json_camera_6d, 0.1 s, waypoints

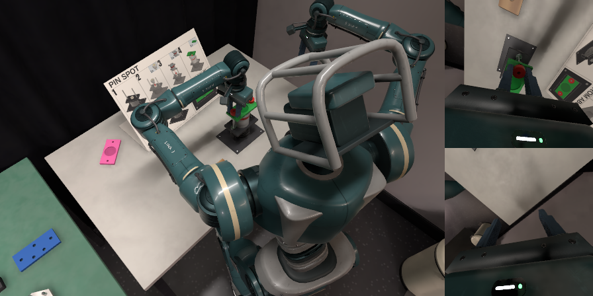R 314 -325 1118, 0 57 82, -26 -80 55, 80. L 41 -129 1048, 0 56 83, -80 -50 34, 24. Base. Camera 1767, 0 -56 -83
{"right": {"position": [0.314, -0.325, 1.118], "rotation": [-0.967, 0.209, -0.148, -0.256, -0.796, 0.548], "gripper": 0.080}, "left": {"position": [0.041, -0.129, 1.048], "rotation": [-0.606, 0.658, -0.447, -0.796, -0.499, 0.343], "gripper": 0.024}, "base": [0.000, 0.000, 0.000]}

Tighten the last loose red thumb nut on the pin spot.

{"right": {"position": [0.314, -0.325, 1.118], "rotation": [-0.967, 0.209, -0.148, -0.256, -0.796, 0.548], "gripper": 0.080}, "left": {"position": [0.041, -0.129, 1.047], "rotation": [-0.458, 0.735, -0.500, -0.889, -0.377, 0.260], "gripper": 0.040}, "base": [0.000, 0.000, 0.000]}
